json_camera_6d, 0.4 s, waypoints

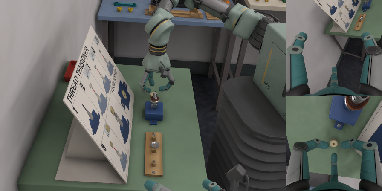R 38 -22 1281, -6 82 56, -96 -19 18, 34, tips 0 -24 132, 23 13 133, -22 13 133. L 65 205 654, -60 -5 80, 75 -38 55, 142, tips 0 82 147, 71 -41 147, -71 -41 147. Base. Camera 742, 5 -82 -56
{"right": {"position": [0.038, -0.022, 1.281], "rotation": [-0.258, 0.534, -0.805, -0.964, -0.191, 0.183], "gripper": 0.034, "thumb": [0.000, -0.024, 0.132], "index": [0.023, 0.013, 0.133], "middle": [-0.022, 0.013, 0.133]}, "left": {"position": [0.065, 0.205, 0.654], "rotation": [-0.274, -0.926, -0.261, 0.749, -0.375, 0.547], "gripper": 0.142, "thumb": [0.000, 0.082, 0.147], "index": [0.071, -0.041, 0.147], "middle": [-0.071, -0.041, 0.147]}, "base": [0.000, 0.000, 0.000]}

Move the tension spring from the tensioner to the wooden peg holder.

{"right": {"position": [0.040, -0.042, 1.202], "rotation": [-0.474, 0.478, -0.740, -0.879, -0.308, 0.364], "gripper": 0.023, "thumb": [0.000, -0.020, 0.131], "index": [0.016, 0.009, 0.131], "middle": [-0.015, 0.009, 0.130]}, "left": {"position": [0.065, 0.205, 0.654], "rotation": [-0.273, -0.926, -0.260, 0.748, -0.374, 0.547], "gripper": 0.142, "thumb": [0.000, 0.082, 0.147], "index": [0.071, -0.041, 0.147], "middle": [-0.071, -0.041, 0.147]}, "base": [0.000, 0.000, 0.000]}
